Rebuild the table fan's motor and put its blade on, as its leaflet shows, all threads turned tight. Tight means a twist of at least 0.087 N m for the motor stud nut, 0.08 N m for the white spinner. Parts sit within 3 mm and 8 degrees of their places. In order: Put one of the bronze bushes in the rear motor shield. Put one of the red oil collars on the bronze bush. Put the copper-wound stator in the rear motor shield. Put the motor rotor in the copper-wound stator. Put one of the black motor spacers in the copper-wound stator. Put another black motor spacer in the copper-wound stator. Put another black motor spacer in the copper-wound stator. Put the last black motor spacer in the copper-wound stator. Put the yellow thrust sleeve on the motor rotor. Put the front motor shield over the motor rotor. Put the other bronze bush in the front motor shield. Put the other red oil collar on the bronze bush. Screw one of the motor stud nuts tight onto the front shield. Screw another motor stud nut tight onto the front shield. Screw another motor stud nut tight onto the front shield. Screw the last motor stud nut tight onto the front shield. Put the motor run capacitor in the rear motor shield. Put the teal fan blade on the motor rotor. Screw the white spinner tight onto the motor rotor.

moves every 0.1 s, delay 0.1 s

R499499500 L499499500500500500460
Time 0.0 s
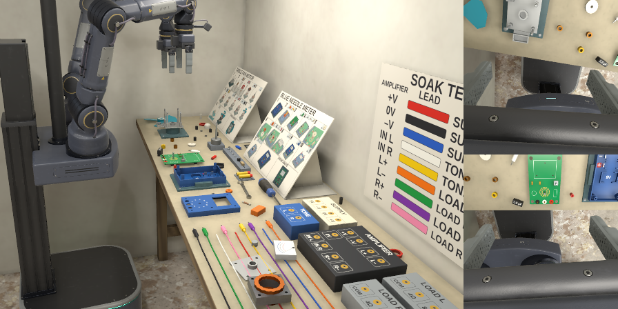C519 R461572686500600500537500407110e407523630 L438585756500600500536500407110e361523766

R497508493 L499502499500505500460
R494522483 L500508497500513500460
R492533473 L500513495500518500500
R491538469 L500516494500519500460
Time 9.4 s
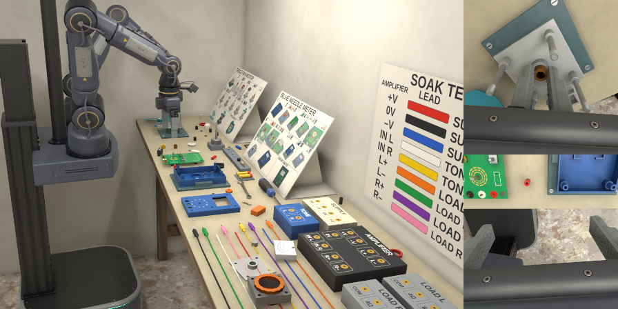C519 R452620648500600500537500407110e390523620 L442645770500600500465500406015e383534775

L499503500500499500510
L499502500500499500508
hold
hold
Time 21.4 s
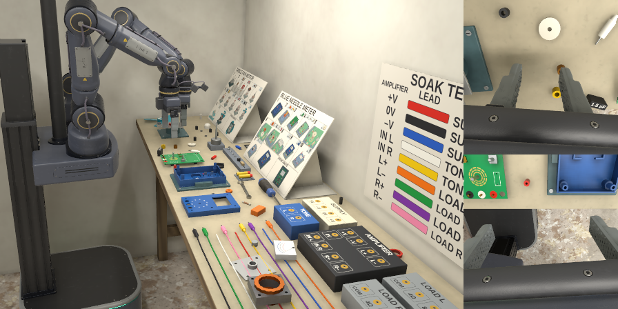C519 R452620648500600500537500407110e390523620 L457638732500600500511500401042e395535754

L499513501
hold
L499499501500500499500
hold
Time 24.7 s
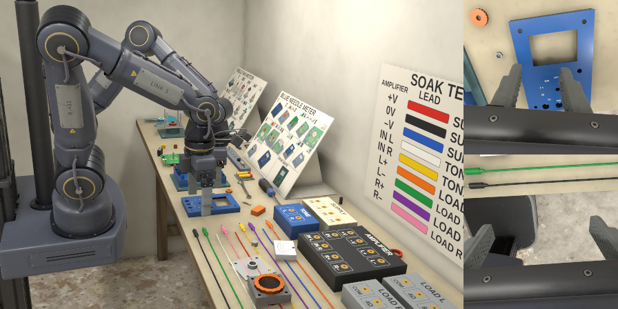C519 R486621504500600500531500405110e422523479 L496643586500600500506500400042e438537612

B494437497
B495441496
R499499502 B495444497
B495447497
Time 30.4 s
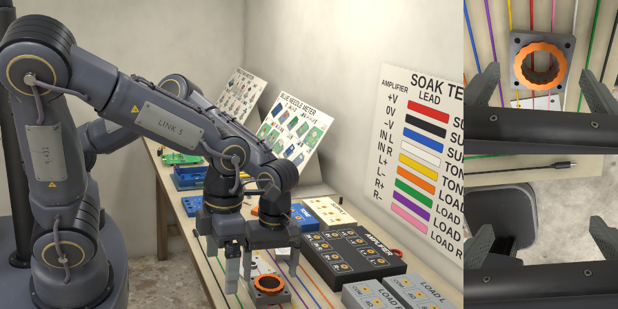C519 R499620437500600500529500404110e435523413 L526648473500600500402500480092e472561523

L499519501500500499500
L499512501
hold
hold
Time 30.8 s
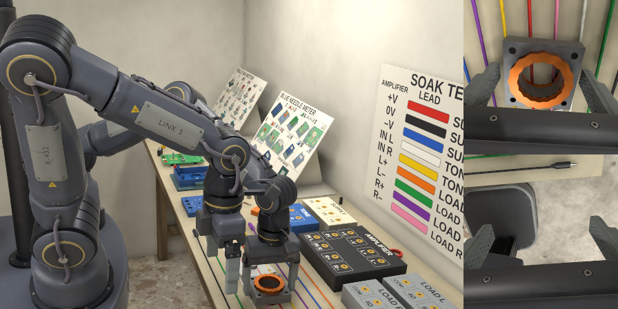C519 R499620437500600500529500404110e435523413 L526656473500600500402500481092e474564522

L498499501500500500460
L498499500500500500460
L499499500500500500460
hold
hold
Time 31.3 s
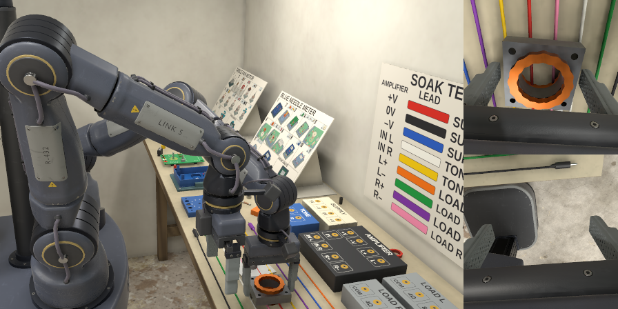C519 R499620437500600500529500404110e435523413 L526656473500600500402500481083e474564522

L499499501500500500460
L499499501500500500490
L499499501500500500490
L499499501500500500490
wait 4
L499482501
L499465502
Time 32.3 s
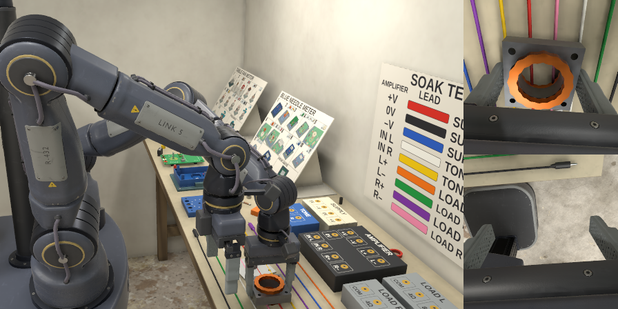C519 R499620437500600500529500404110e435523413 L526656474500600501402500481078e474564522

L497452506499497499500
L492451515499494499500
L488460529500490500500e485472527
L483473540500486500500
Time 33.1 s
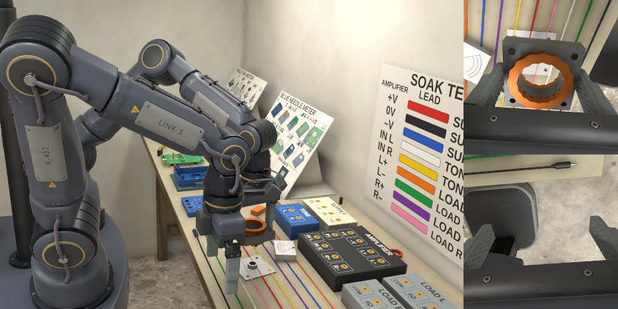C519 R499620437500600500529500404110e435523413 L515632497501600500412500453078e460543540

L480489549500484501500
L480489549500485501500
L480489548500485500500
L480489547501484500500
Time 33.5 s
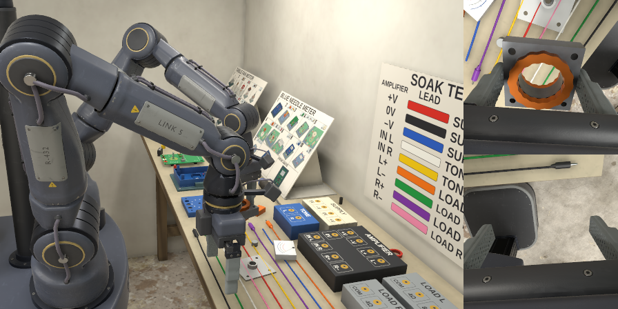C519 R499620437500600500529500404110e435523413 L507628518500600499425500434078e448535553

L480489547501485500500
L481489547500485500500
L481490545500485500500
L482490541500485500500
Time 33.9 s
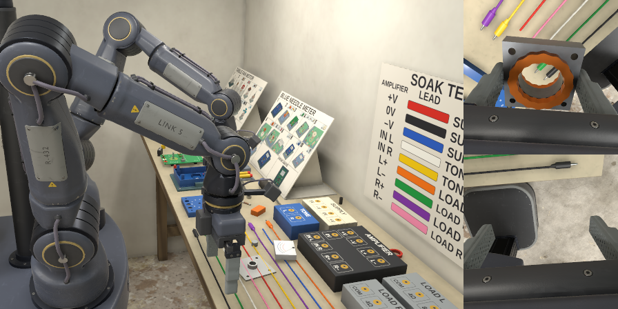C519 R499620437500600500529500404110e435523413 L498625539500600500443500418078e434529562

L486491533500485500500
L490493523500486500500
L494496512501491500500
hold
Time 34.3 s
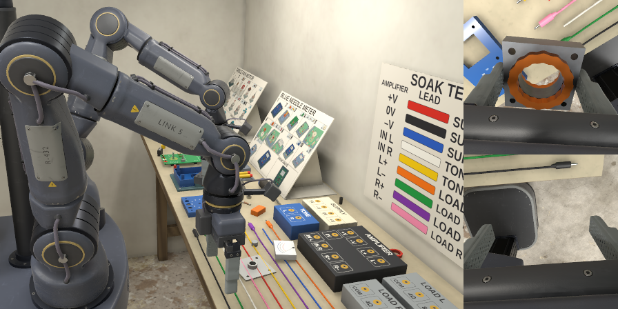C519 R499620437500600500529500404110e435523413 L492623552501600500462500408078e425527565

L500497500500500500500
hold
hold
hold
B500503500
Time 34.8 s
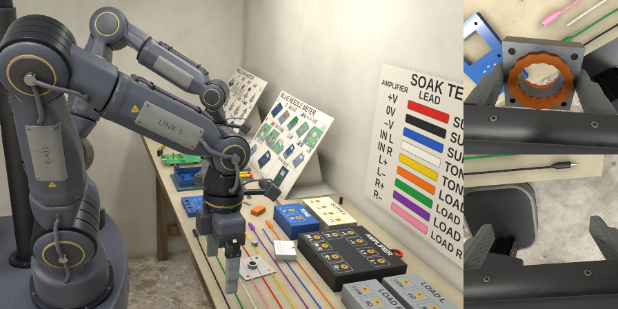C519 R499620437500600500529500404110e435523413 L492622552500600500463500407078e424527565

B501508500
B502514500
B502519500
B502525500
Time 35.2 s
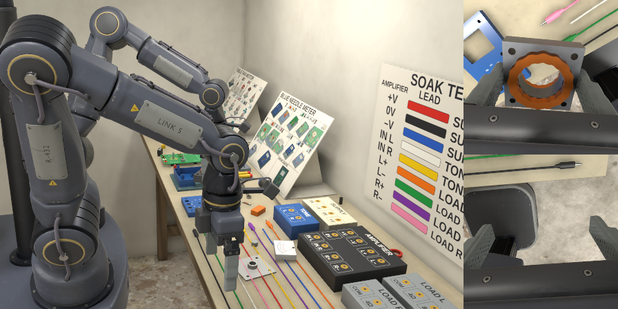C519 R498620440500600500529500404110e434523416 L492622555500600500463500407078e424527569

L498497500 B503530499
B504535499
B504540500
B505544500
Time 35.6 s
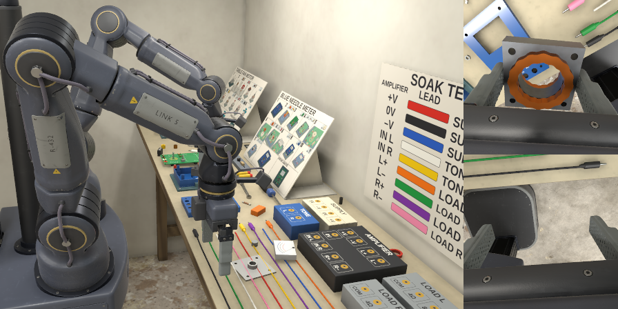C519 R496620452500600500529500404110e432523428 L489622567500600500463500407078e421527581

B505549499
B506553499
B506556500
B506560500
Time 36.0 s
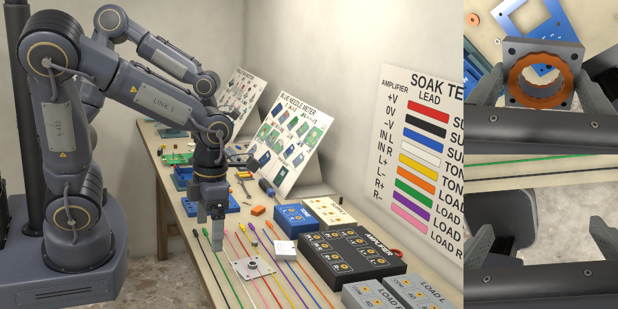C519 R492620473500600500529500404110e428523449 L485622588500600500462500407078e418527602

B506563499
B507566499
B507568500
B507571500
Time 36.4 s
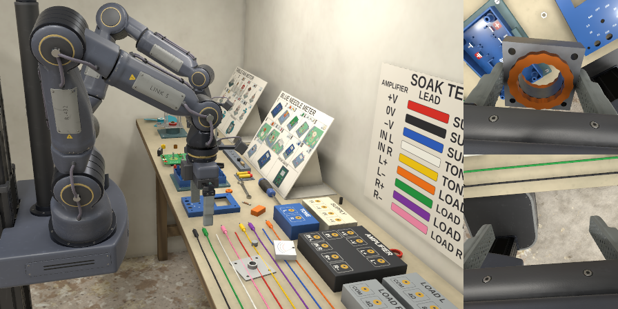C519 R486620500500600500529500404110e422523476 L480622615500600500462500407078e412527629

B508572499
B508571499
B508573499
B508573499
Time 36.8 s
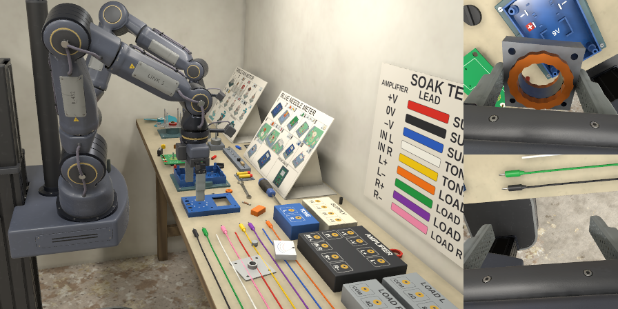C519 R480620530500600500529500404110e416523507 L475622646500600500462500407078e407527660

B508574499
B507572500
B507572500
B507569499
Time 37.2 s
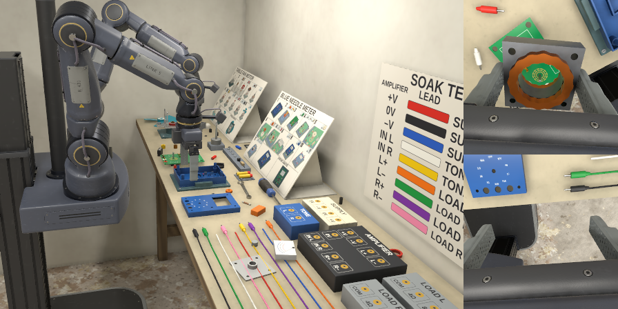C519 R474620562500600500528500404110e410523538 L469623677500600500462500408078e401527691

B507567499
B507565499
B507563500
B506560500
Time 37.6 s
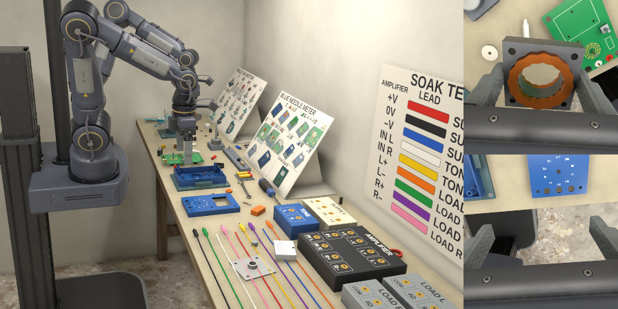C519 R469620591500600500528500404110e405523568 L464622706500600500462500408078e396527721

B506557499
B506553499
B505547500
B504544500
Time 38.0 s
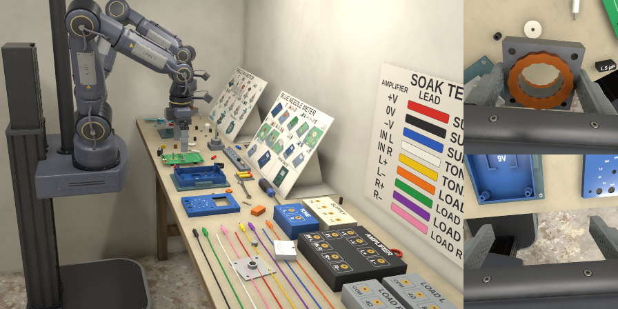C519 R464620616500600500528500404110e400523592 L459623731500600500462500408078e391527745

B504538499
B504533499
B503529500
B502523500
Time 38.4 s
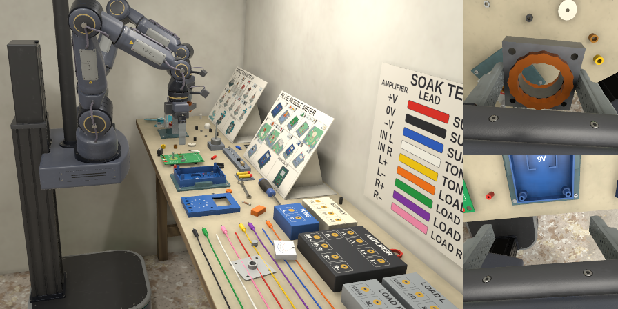C519 R461620634500600500528500404110e396523612 L456623750500600500461500408078e388527765

B502517500
B502512500
B501507500
hold
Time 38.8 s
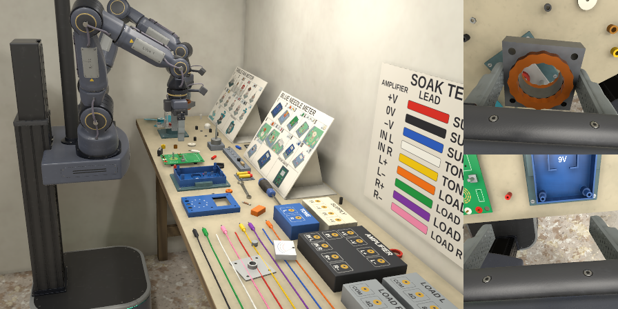C519 R460620641500600500528500404110e395523618 L455623756500600500461500408078e387527770

hold
hold
hold
hold
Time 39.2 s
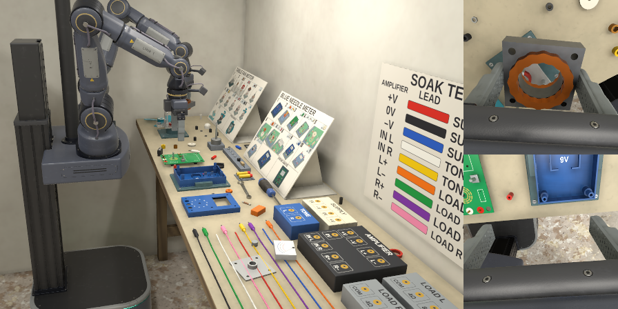C519 R460620641500600500528500404110e395523618 L455622756500600500461500408078e387527771

L497497504500493500500
L495496507500485500500
L493495510500483500500
L493495512500483500500
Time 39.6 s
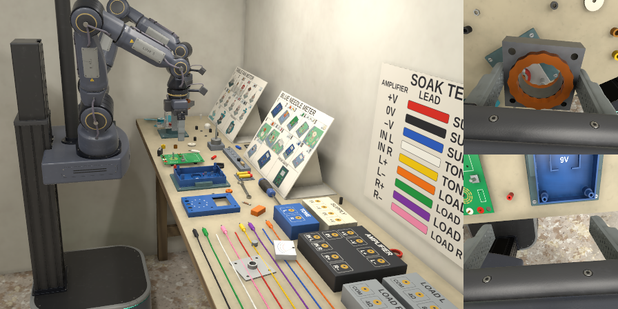C519 R460620641500600500528500404110e395523618 L454622758500600500472500404078e386526771

L492495514500483500500
L491496516500483500500
L491497516500483500500
L492498514500483500500
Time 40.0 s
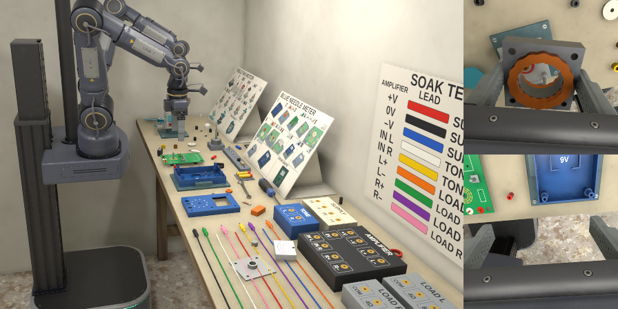C519 R460620641500600500528500404110e395523618 L451621764500600500498500400078e382525771

L493501511500483500500
L494505509500484500500
L495510507500490500500
L496513505500496500500
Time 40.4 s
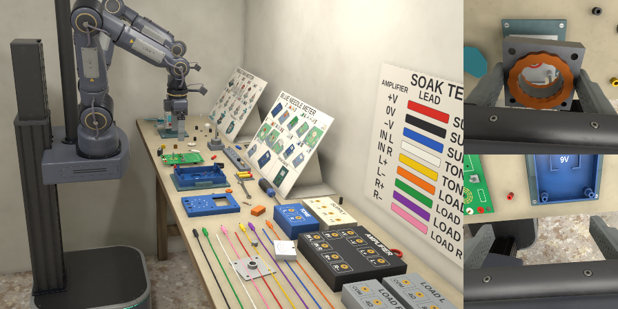C519 R459620641500600500528500404110e395523618 L448623769500600500523500403078e380525772

L498508502
L499502500
hold
hold
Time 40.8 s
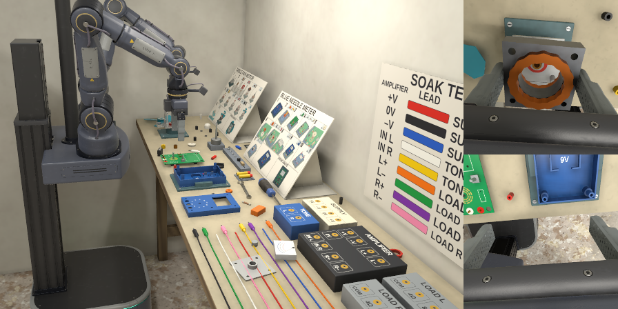C519 R460620641500600500528500404110e395523618 L447628771500600500526500404078e382526772

hold
hold
hold
L499497499
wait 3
L491499499500499500500
L484501499
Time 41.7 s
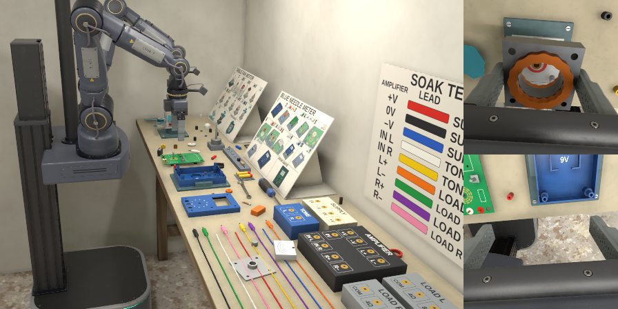C519 R460620641500600500528500404110e395523618 L447628770500600500526500404078e382526772

L485503500501499500500
L490505500
L496505500500499500500
L499505500
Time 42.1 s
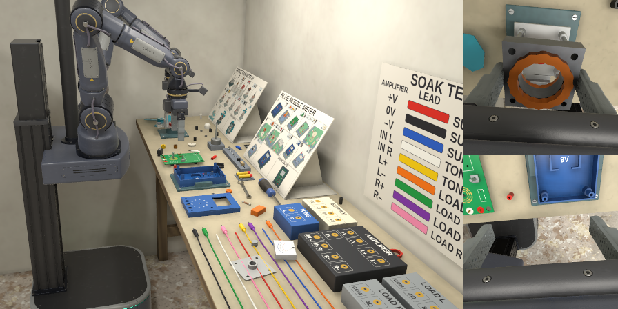C519 R459620641500600500528500404110e395523618 L442631770500600500528500404078e379525772

L499504500
L499501500
L499500500
hold
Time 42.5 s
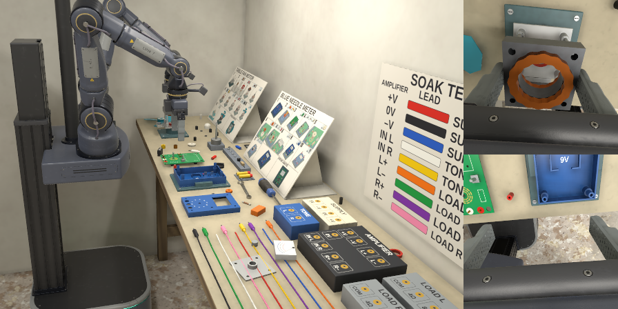C519 R460620641500600500528500404110e395523618 L442633770500600500528500404078e380525772

hold
hold
L499508499
L499518499
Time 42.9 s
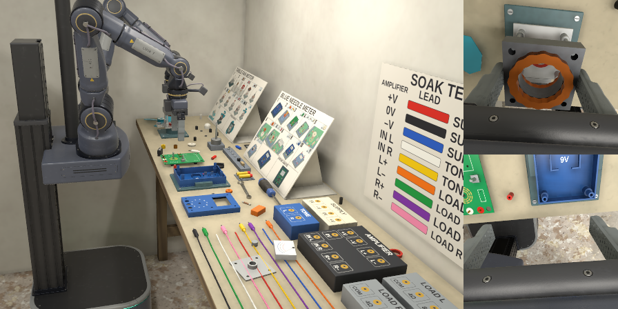C519 R459620641500600500528500404110e395523618 L442634770500600500528500404078e381525772

L499519500
L499513500
L499507500
L499504500500500500510
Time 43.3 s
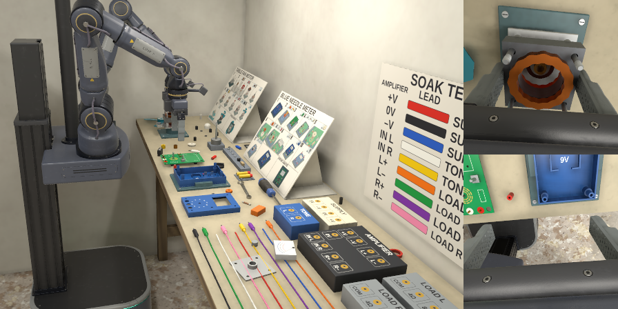C519 R460620641500600500528500404110e395523618 L442642770500600500528500404078e386527773

L499501500500500500507
hold
hold
hold
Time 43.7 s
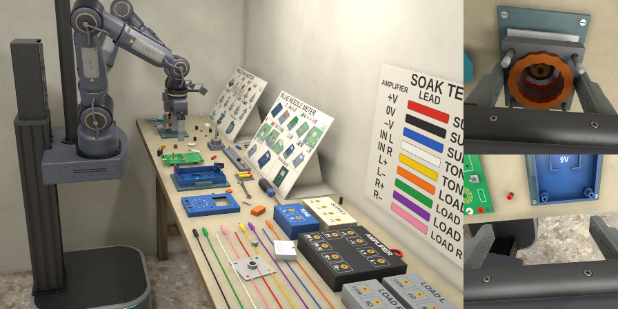C519 R459620641500600500528500404110e395523618 L442643770500600500528500404082e388528773

hold
hold
hold
L499481500
L500462499
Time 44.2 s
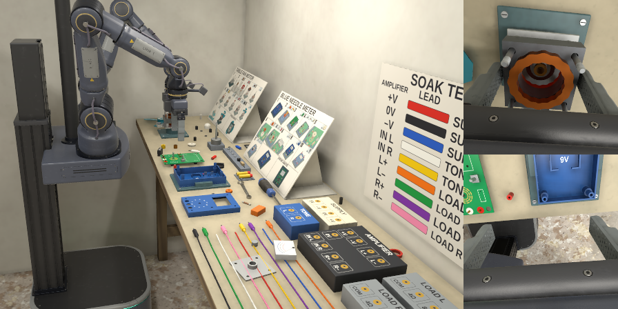C519 R460620641500600500528500404110e395523618 L441642770500600500528500404085e388528773

L502452496
L507452492500501500460
L519464481500501500460
L531481469500502500460
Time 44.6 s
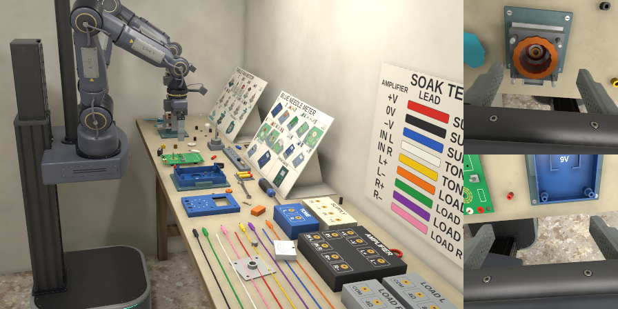C519 R459620641500600500528500404110e395523618 L444622768501600500528500404084e377524772

L538495462500502501460
L539503461500502500464
L538505462500503500500
L538505462
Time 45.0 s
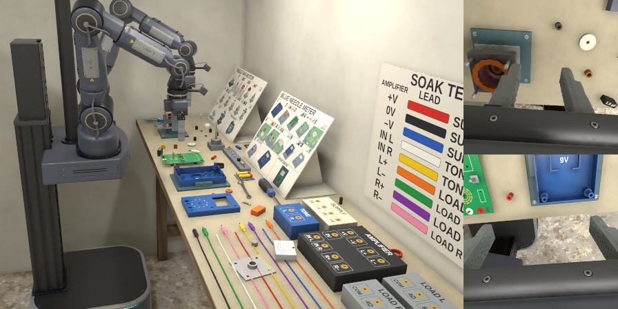C519 R460620641500600500528500404110e395523618 L461621752500600500525500403038e390526767

L538505462500502499500
L538505462500503499500
L537505463
L535505465500502499500
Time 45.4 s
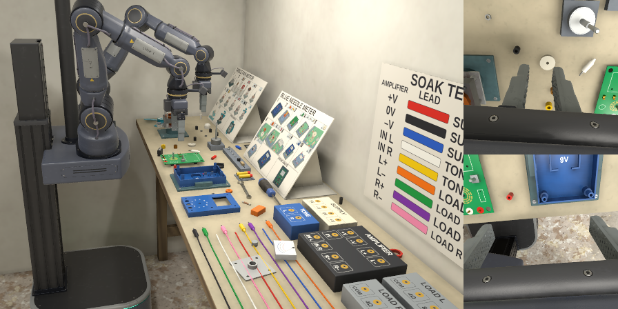C519 R460620641500600500528500404110e395523618 L479623736500600501521501402026e408533758

L528503471499502499500
L519501480499502500500
L510500490
L503501498500501499500
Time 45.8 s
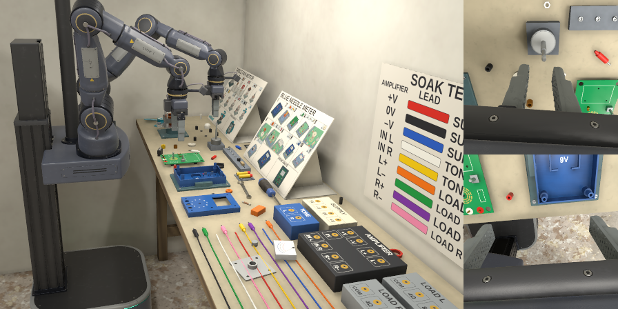C519 R460620641500600500528500404110e395523618 L490624724499600500518500402026e420541750

hold
hold
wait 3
L498499501
L498499502
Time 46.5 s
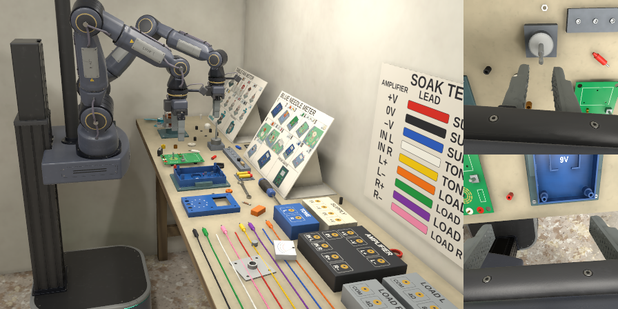C519 R460620641500600500528500404110e395523618 L491625724500600500518500402026e420542749

hold
hold
hold
L501510500
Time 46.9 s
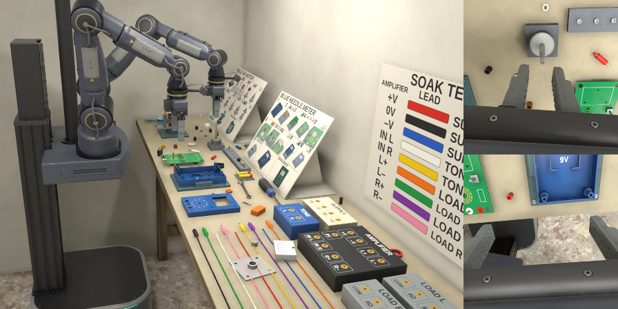C519 R460620641500600500528500404110e395523618 L491625725500600500518500402026e420541750

L502520499
L501524499
L500524500
L499524501
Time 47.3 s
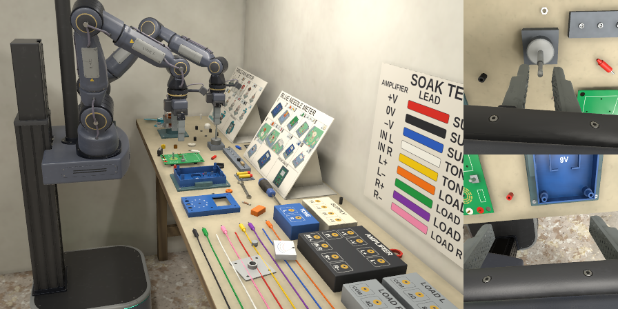C519 R460620641500600500528500404110e395523618 L492633724500600500518500402026e423544749

L499523501
L499522501
L499520500
L499511500
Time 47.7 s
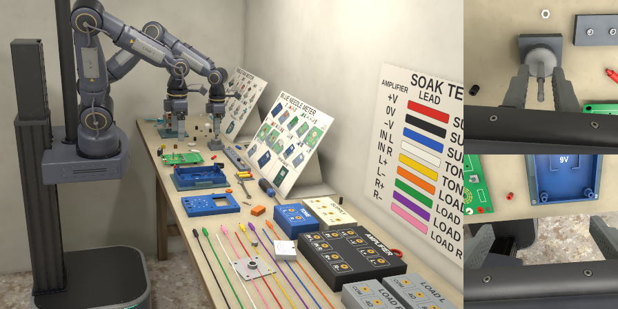C519 R460620641500600500528500404110e395523618 L492644724500600500518500402026e426548749

hold
hold
L499499501500500500474
hold
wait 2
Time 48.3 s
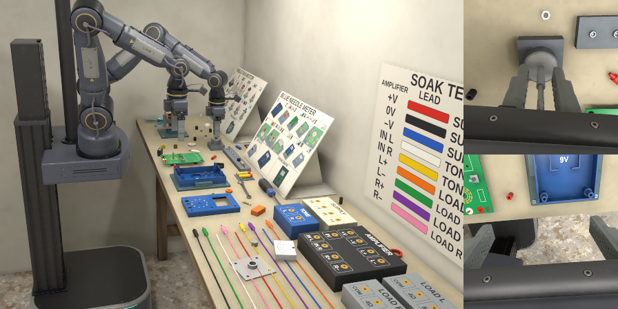C519 R460620641500600500528500404110e395523618 L492646724500600500518500402026e427549748

hold
hold
hold
hold
L498481500
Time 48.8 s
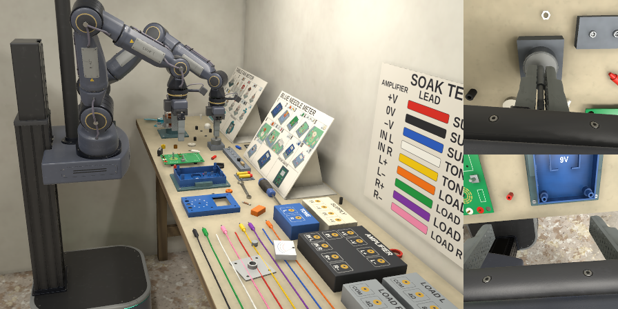C519 R460620641500600500528500404110e395523618 L492646724500600500518500402009e427549748

L497463502
L490453509500498500500
L482454517500497500500
L472462526500496500500
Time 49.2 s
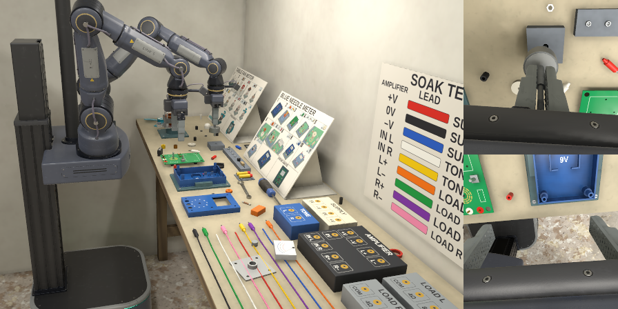C519 R460620641500600500528500404110e395523618 L489631727500600500520500402009e422543750

L466473532500495500500
L463479535500495500500
L462480536500495500500
L462480537500495500500
